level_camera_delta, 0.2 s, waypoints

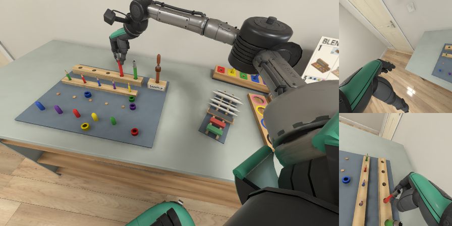R -172 303 522, -9 99 -11, -77 0 64, 1, tips 15 35 124, 16 58 126, 7 44 65, -9 41 58, -21 41 52. L -452 -80 96, 0 100 0, 76 0 -65, 96, tips 15 12 123, 21 -106 124, 4 -106 125, -13 -107 122, -28 -104 102. Base. Head -32 39. Camera 1209, 9 76 64, 99 -12 0

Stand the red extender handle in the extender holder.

R509446503500508500499t501510497i502490497m500500499r499501499l500501499 L500500499 B500500500 E500500
